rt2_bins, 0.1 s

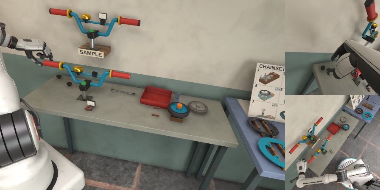R 525 640 940, 40 1 -92, 88 -30 38, 25, tips 21 34 177, 22 99 178, 9 62 106, -14 57 94, -30 56 84. Base. Camera -29 -403 1377, 74 42 -52, 54 -83 10

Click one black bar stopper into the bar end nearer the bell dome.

0 136 134 120 141 125 122 208 128 128 128 128 128 128 128 128 128 128 128 128 128 128 128 128 128 128
